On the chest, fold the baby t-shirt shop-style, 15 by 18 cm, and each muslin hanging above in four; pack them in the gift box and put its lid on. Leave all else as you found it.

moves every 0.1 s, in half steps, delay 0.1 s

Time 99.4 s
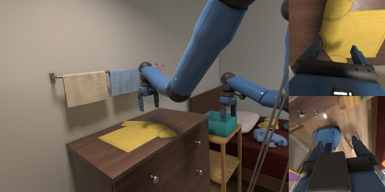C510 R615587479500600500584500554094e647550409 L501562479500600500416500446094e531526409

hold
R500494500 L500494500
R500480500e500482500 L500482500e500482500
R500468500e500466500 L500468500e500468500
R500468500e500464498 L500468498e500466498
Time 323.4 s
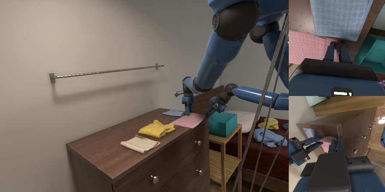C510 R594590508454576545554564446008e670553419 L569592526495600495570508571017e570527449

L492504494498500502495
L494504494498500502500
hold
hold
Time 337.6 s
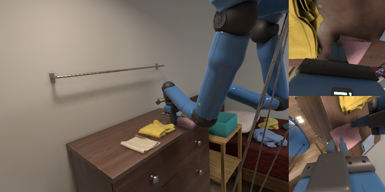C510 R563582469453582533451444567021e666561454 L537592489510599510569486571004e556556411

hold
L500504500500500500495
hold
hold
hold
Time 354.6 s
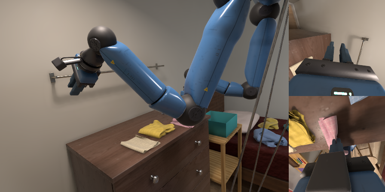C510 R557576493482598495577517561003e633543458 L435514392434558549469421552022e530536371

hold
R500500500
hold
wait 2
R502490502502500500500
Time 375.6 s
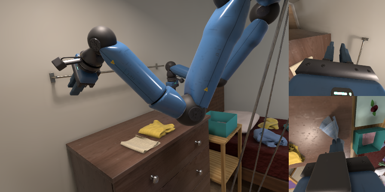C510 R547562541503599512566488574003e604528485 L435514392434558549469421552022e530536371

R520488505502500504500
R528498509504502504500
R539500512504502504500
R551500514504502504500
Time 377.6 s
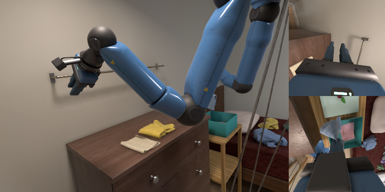C510 R616564561495598517570491571003e637540480 L435514392434558549469421552022e530536371

R569520521496502496500
R563520519496502496500
R551520518494500498500
R541522518494500498500
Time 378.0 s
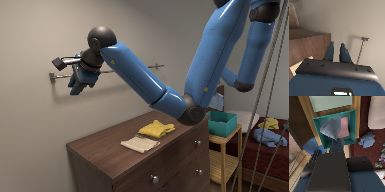C510 R632568566498599513570492571003e640539484 L435514392434558549469421552022e530536371

R531526517496500496500
R525530515496500498500
R521536515494500498500
R519540513494500498500
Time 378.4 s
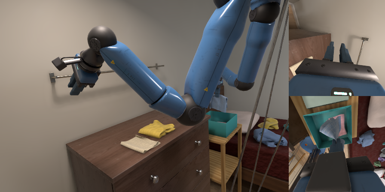C510 R639574570499600509570494571003e642537487 L435514392434558549469421552022e530536371

R519542513494500498500
R517542511492500500500
R514538509494500500500
R512534507496500500500
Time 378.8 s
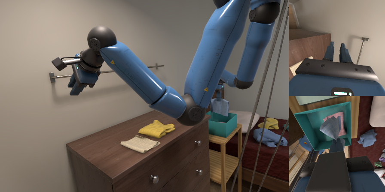C510 R643584572500600503570498571003e643535492 L435514392434558549469421552022e530536371

R508524506496502500500
R504514504
hold
hold
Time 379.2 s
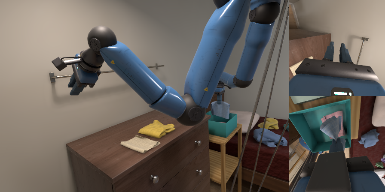C510 R645590574500600500571500571003e644534494 L435514392434558549469421552022e530536371

hold
R500500500
hold
hold
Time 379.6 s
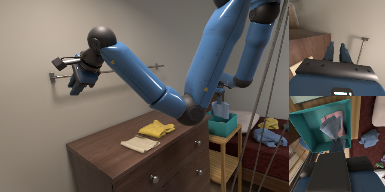C510 R645590574500600500571500571003e644534494 L435514392434558549469421552022e530536371

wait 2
R504510502498500500500
R508524506
R510534510498500500500
R508536510496500502500
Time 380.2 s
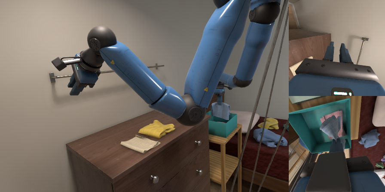C510 R646592575500600499571501571003e644534495 L435515392434558549469421552022e530536371

R506534508
R504532504496500502500
R498526498496500502500
R492520490496500502500
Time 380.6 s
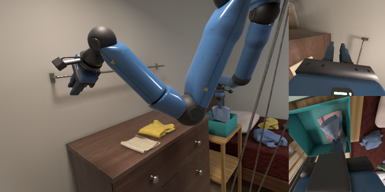C510 R648601576499600496570504571003e645531499 L435514392434558549469421552022e530536371

R485516483494500504500
R481514481492500504500
R477514479492500504500
R477514479494500506500
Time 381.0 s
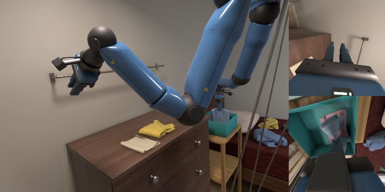C510 R645605573496600492570509571003e645531500 L435514392434558549469421552022e530536371

R479516479494500504500
R481518481492500504500
R481520481492500504500
R481520481494500504500
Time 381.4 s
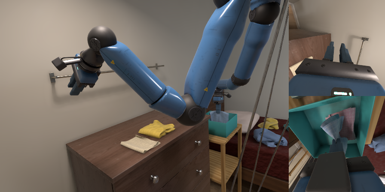C510 R640608569493599486570515570003e644531499 L435514392434558549469421552022e530536371

R481520481494500504500
R479520481494500504500
R481520483494500502500
R483520483494500502500
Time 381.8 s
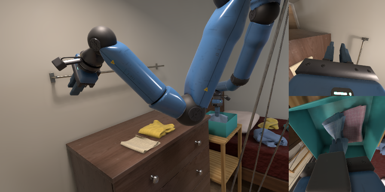C510 R635613565490598482569520569003e643531499 L435514392434558549469421552022e530536371

R483520483496500504500
R483522483496500504500
R481524483494500502500
R481522483494500502500
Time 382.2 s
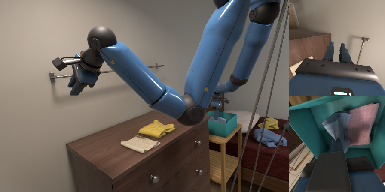C510 R632618561488597478569524568003e642531499 L435514392434558549469421552022e530536371

R483526483496500504500
R483528483496500504500
R481528483496500504500
R481528483496500504500
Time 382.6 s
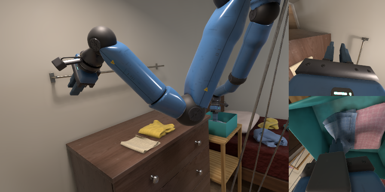C510 R628624557486596474568528567003e640530502 L435514392434558549469421552022e530536371

R483528483494500504500
R485524487
R487522489496500502500
R489518488
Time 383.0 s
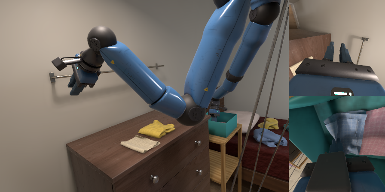C510 R624630553483594471567532567003e639526507 L435514392434558549469421552022e530536371

R494508492498500502500
R496504492
R498500496
hold
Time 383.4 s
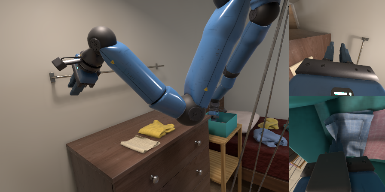C510 R622633551482594469567534566003e638521513 L435514392434558549469421552022e530536371

hold
hold
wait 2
R500500500500500500510
R500500500500500500508
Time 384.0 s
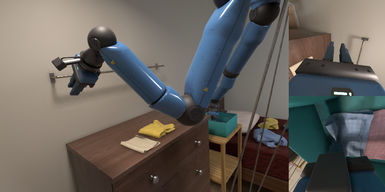C510 R622633551482594469567534566003e638521513 L435514392434558549469421552022e530536371

Re500504496
hold
hold
hold
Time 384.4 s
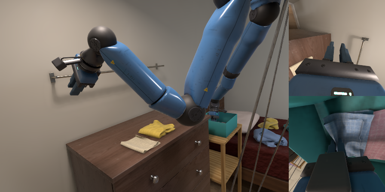C510 R622633551482594469567534566011e638521513 L435514392434558549469421552022e530536371

R500500500500500500510e500496504
R498500498e498490510
R496500498500500500520e498498502
R496498498e499518480
R496496496500500500520e500528466
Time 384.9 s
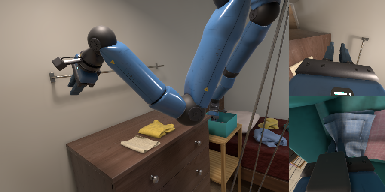C510 R621633551482594469567534566015e637520514 L435514392434558549469421552022e530536371

R498494496e503524470
R500490500
R502486502502500498500
R504480504504500498500
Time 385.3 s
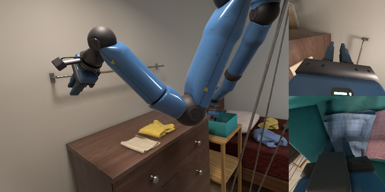C510 R621632550482594469567534566035e638526507 L435514392434558549469421552022e530536371

R506474504506500498500
R506466504506500496500
R504464502506500496500
R502458504506500496503
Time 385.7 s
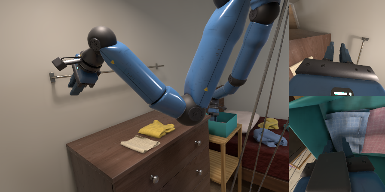C510 R622626551485595473568530567035e639533497 L435514392434558549469421552022e530536371

R500452502508500496500
R498444502510500496504
R496434502510500496500
R494426504510500494504
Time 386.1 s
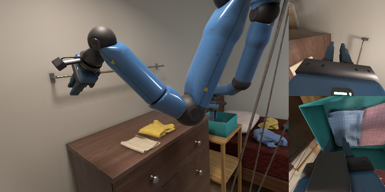C510 R622615552488597479569523569035e639537487 L435514392434558549469421552022e530536371

R492422504510500494500
R492422506512500493500
R492424506512500493500
R492430504510500496500
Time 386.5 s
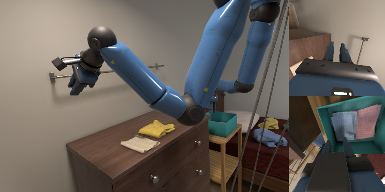C510 R621598553492599488570514570039e639540481 L435514392434558549469421552022e530536371

R494438506508500496503
R496452506506500496500
R496468504
R498482502502500500500
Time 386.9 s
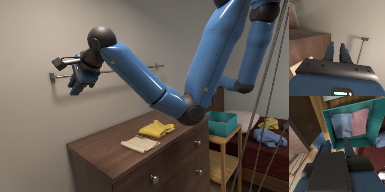C510 R619585554496600495570506571042e638540480 L435514392434558549469421552022e530536371

hold
hold
R500500500
hold
B501505500
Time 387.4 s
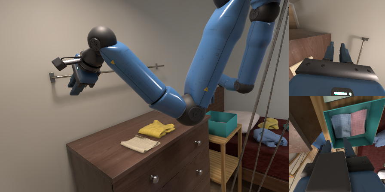C510 R619582554496600496570506571042e638540480 L435514392434558549469421552022e530536371

B506516500
B513529500
R490496496500500498500 B517538500
R486496495 B516539501
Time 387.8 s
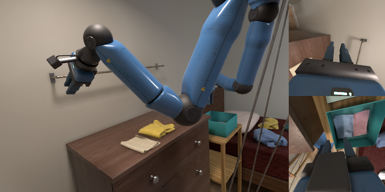C510 R614583552495600496570506571042e631540477 L431513390434557548469420552022e524536368

B513530501
B507516500
hold
hold
